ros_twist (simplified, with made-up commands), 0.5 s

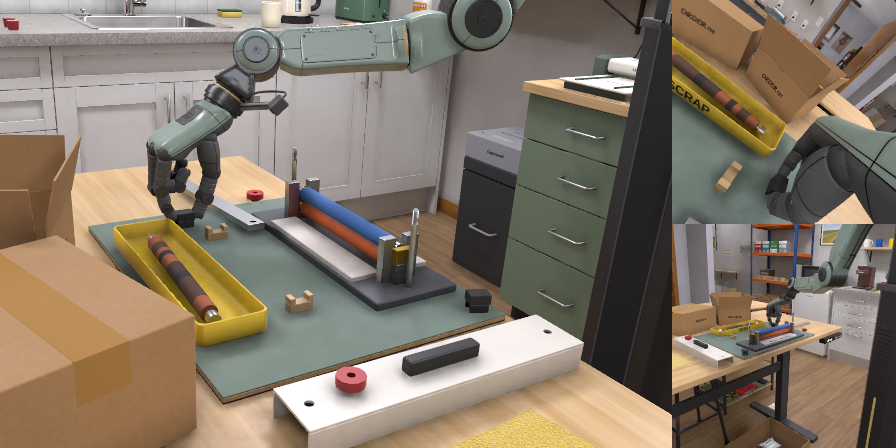R 739 26 36, 4 2 -100, 92 38 4, 12, tips 20 33 149, 21 76 150, 8 53 88, -13 48 79. Base. Camera 714 1079 421, -19 -91 -36, -98 18 5

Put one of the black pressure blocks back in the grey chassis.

twist: {linear: {x: -0.001, y: 0.000, z: 0.015}, angular: {x: 0.00, y: 0.00, z: 0.00}}
gripper: {position: 0.000}
thumb: {thumb_x: 0.002, thumb_y: 0.024, thumb_z: -0.008}
index: {index_x: 0.004, index_y: -0.021, index_z: -0.008}
middle: {middle_x: 0.000, middle_y: 0.001, middle_z: -0.012}
ring: {ring_x: 0.000, ring_y: 0.001, ring_z: -0.010}
cmd_vel: {linear: {x: 0.000, y: 0.000}, angular: {z: 0.000}}
